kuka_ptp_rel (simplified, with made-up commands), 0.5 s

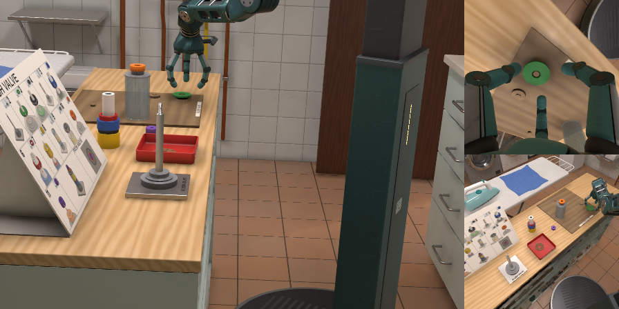R joints 17 30 52 -31 -52 -128, 561 -193 63, 2 0 -100, -56 83 -2, 72, tips 0 -44 152, 38 22 152, -38 22 153. Torso joints 786. Base. Camera -610 1795 618, 43 -84 -32, -88 -46 4

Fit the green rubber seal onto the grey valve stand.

PTP_REL {A1 0.03, A2 3.06, A3 -13.65, A4 -5.37, A5 8.87, A6 7.91}
GRIP(79.9)
